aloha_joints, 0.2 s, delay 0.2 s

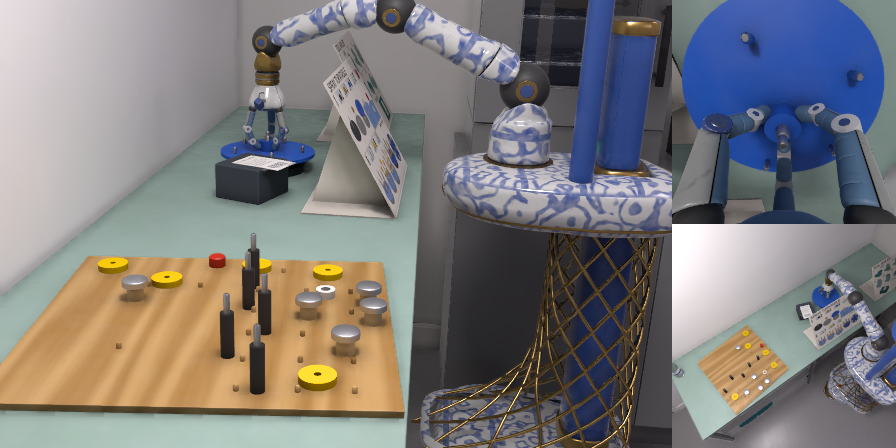R joints 0 56 -16 56 15 69 17, 669 -74 64, 0 0 -100, 86 -52 0, 31, tips 0 -25 146, 20 11 146, -20 12 146. Torso joints 583. Base. Camera 258 1910 530, 11 -94 -32, -99 -12 2
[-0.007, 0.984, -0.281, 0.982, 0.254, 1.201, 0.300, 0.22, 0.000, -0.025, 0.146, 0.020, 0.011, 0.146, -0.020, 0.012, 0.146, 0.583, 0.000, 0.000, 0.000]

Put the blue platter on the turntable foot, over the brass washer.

[-0.007, 0.987, -0.281, 0.979, 0.254, 1.200, 0.301, 0.23, 0.000, -0.026, 0.147, 0.022, 0.012, 0.146, -0.021, 0.012, 0.146, 0.584, 0.000, 0.000, 0.000]
